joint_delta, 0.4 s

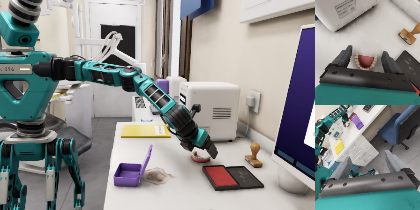R joints 61 48 -30 121 -76 79 16, 390 -91 278, 16 79 -58, 82 -44 -36, 94. L joints 84 61 -108 40 -116 88 112, 377 725 35, -43 56 -71, 80 61 -1, 84. Torso joints 201. Camera 1045 466 358, -96 14 -23, 14 99 2

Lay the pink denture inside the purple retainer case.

L487496501492504489503500
